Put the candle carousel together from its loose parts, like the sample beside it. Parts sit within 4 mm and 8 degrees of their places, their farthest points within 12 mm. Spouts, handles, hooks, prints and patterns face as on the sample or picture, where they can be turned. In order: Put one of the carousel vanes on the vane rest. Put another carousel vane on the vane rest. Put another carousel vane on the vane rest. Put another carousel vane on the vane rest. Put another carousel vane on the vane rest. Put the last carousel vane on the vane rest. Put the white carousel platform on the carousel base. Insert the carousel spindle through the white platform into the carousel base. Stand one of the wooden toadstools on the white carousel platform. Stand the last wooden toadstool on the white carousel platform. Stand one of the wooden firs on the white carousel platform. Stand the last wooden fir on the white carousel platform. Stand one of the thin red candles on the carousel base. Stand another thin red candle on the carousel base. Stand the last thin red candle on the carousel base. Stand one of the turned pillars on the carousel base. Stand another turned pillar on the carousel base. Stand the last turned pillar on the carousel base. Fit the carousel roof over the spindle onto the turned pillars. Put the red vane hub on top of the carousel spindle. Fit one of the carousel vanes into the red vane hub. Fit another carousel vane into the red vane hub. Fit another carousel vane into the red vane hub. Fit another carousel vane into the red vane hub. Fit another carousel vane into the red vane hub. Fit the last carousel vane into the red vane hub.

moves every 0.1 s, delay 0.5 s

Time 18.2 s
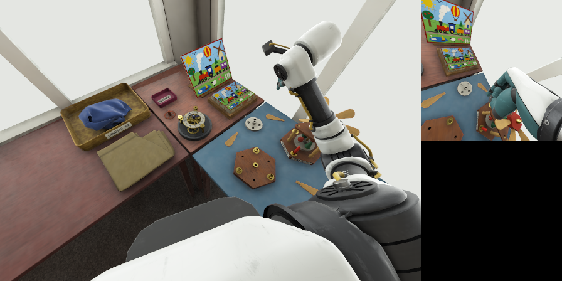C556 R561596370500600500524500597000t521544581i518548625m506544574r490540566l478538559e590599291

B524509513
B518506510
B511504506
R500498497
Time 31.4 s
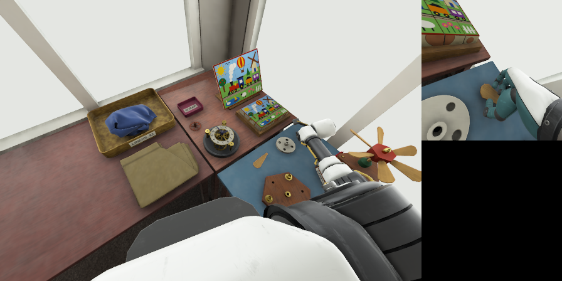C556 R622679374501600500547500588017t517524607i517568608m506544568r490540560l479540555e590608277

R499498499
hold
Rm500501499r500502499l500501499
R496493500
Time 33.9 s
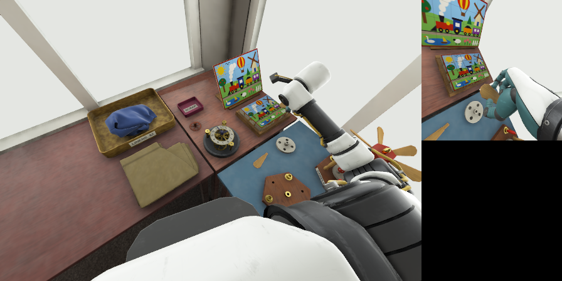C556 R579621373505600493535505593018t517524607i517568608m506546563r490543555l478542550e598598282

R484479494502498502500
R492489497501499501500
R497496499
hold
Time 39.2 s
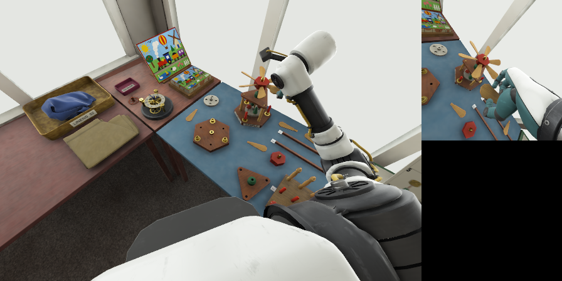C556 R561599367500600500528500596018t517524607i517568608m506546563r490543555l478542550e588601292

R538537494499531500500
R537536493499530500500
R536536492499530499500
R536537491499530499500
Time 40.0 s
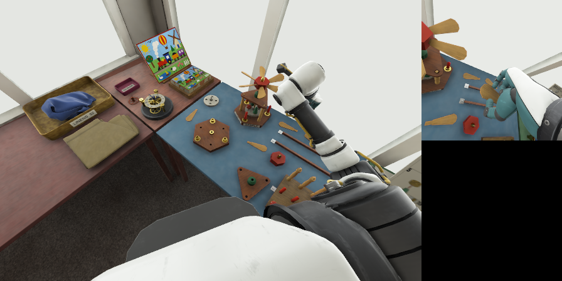C556 R588623365497600497587504550018t516524607i517568608m506546563r490543555l478542550e593603283

R534535485499532498500
R532534484499532498500
R531535483500532498500
R528534482500530498500
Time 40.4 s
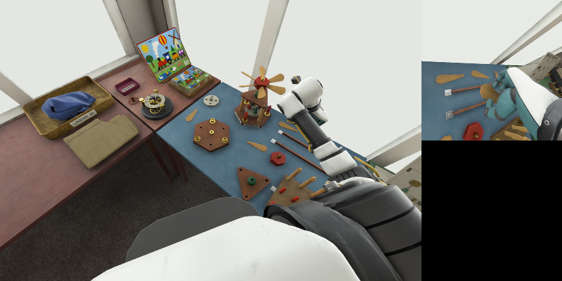C556 R604640361496600498600504507018t516524607i517568608m506546563r490543555l478542550e592605280

R525532482500527498500
R519526485501521498500
R512519488501515498500
R506512491501509499500
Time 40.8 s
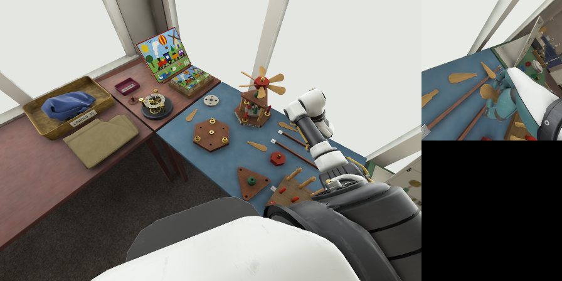C556 R619656354498600498592501460018t516524607i517568608m506546563r490543555l478542550e588607283

R503507494501505499500
R501502497
R500499499500501500500
R499498499
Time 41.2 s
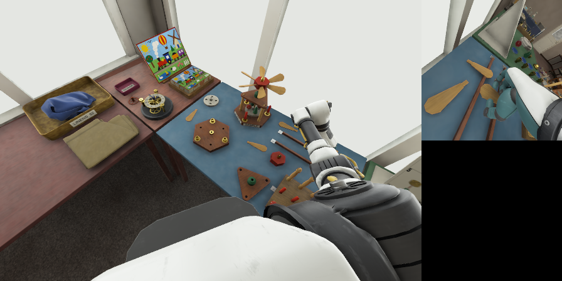C556 R629670348499600499571500430018t516524607i517568608m506546563r490543555l478542550e583607290

hold
hold
hold
hold
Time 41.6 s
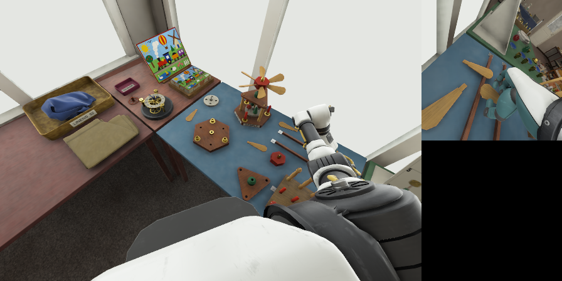C556 R630673346500600500566500425018t516524607i517568608m506546563r490543555l478542550e581607292

hold
R500497498
R501497498
hold
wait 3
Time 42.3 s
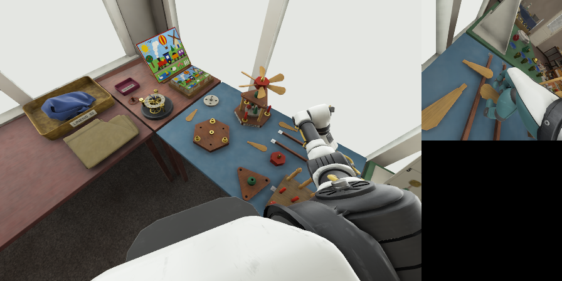C556 R630673346500600500566500425018t516524607i517568608m506546563r490543555l478542550e581607292

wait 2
R497507497500498499500
R496515496500497499500
R497516497500497500500
R498509499t500503499i501495498
R498504498t500501499i500498499
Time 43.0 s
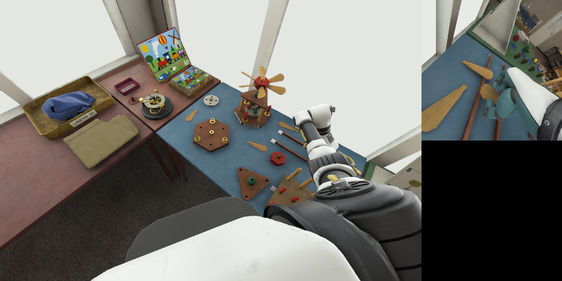C556 R631673346500600500566500425018t516524607i517568608m506546563r490543555l478542550e581606292

Rt500499500i500501500
Rt500496500i500503500
Rt499494501i499506500
Rt499494500i499509500m500499505r500498504l500498504
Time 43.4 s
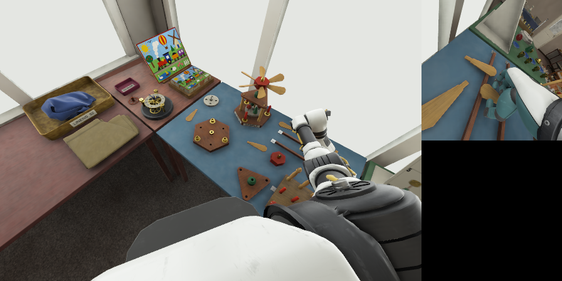C556 R630679345500600500569500427018t516524607i517568608m506546563r490543555l478542550e579608292

Ri499506499m500498507l500499503
R499497499t501499499m500498507r500498507l501498505
R499496499m500500506r500500504l501499502
R499490499m500500505r500500502l500500502
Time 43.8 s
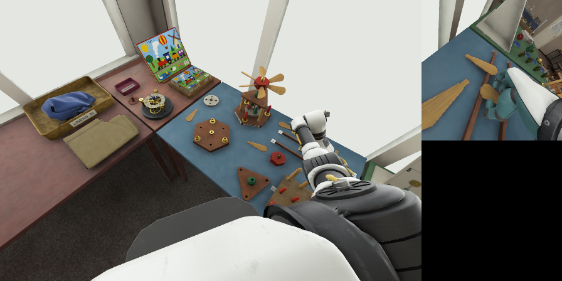C556 R630680345500600500569500427021t516521607i517570608m506546563r490543555l478542550e578608293

R499483499r500500502l500500502
R500481499
R499484499r500500502
R499490498r500500502l500500502
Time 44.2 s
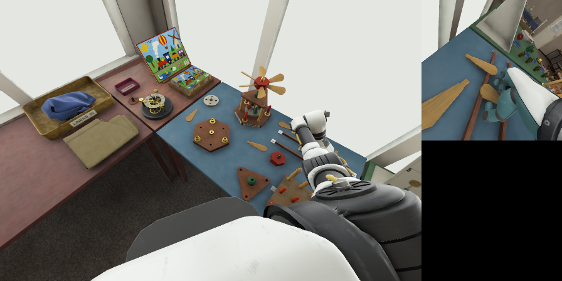C556 R630680345500600500569500427028t516517607i516577607m506543570r490541561l478540555e578608293

R499495499
R499498499r500499501
Rr500499501l501500501
R497496500500499500500t500501500
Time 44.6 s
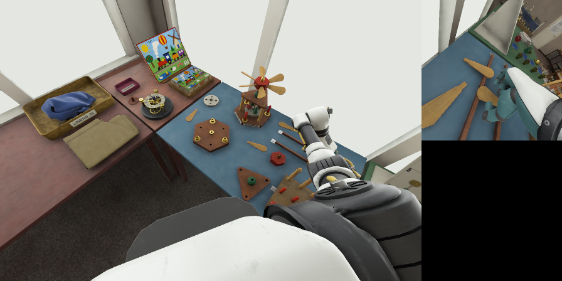C556 R630674345500600500569500427028t517517607i516577607m506543574r490541564l478540557e581608290

R490486504499492500500t500503499i501497499m500500499r500500499l501500500
R480474508498484500500t500501500i500499500m500500501r500501500
R472469511497477500500r500501500
R467469512498472501500m500500501r500500501
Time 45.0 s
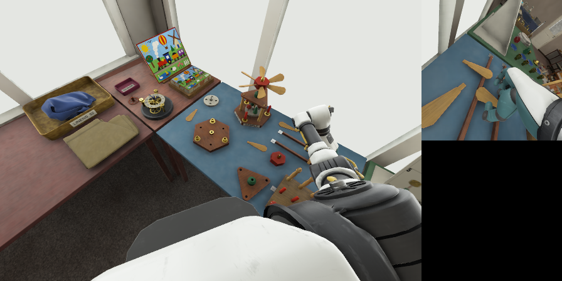C556 R630673345500600500569500427028t517517607i516577607m506543574r490540566l478540559e583607289

R464472512499470501500
R463473511499470502500
R463474510499470502500
R462473510500470502500
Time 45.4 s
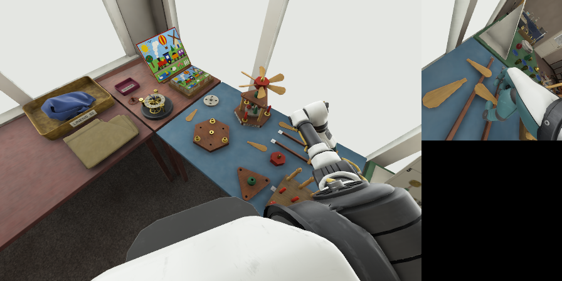C556 R625666348500600498579499439026t516519606i516575607m506543574r490540566l479540559e584608286

R462473509500471501500
R462473507500472501500
R462473506500473502500
R462473506499474502500
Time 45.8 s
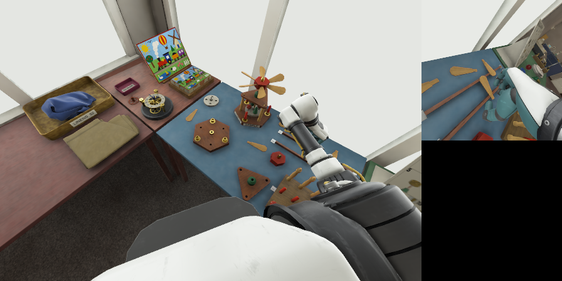C556 R610655353500600496598499479026t516519607i516576607m506543575r490540566l479540559e587610279

R462473505499474501500
R461472505500473501500
R461472504500473501500
R462472503500474501500
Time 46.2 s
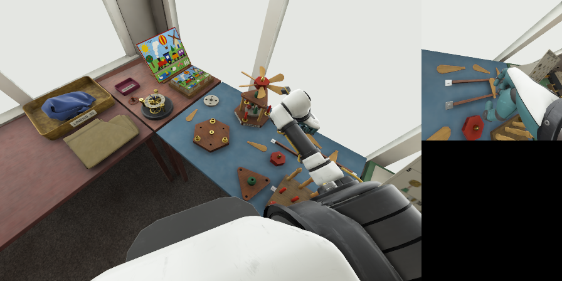C556 R592642357500600496596501527026t516519607i516576607m506543575r490540566l479540559e587612275

R467475502500478501500
R475481501500483501500
R485488501500490501500
R494495500
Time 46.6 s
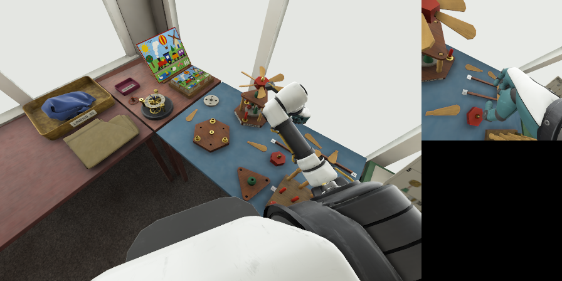C556 R578632359501600496582502558026t516519607i516576607m506543575r490540566l479540559e584614276

R498498500500500500500
R499499500
hold
hold
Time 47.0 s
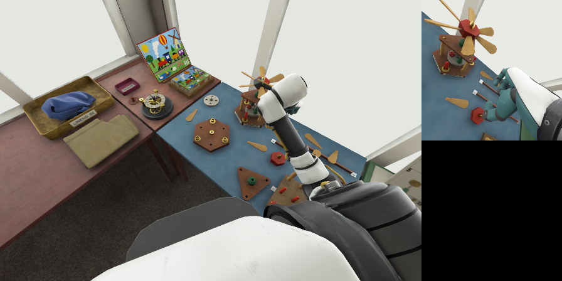C556 R566623360501600496561503579026t516519607i516576607m506543575r490540566l479540559e578616279

hold
R498499500
R498500500
hold
hold
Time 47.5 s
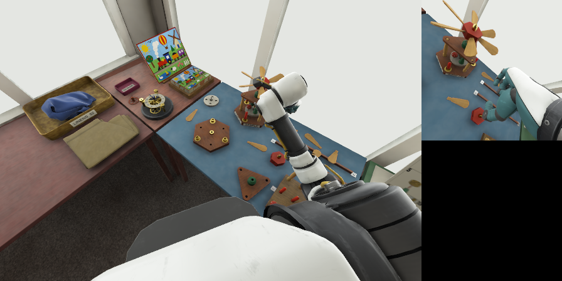C556 R566623360501600496560503580026t516519607i516576607m506543575r490540566l479540559e578616280

hold
R498500500
R498506500e503506500
R499514500e504514500
R499523499e505521499
R499526500e504522499
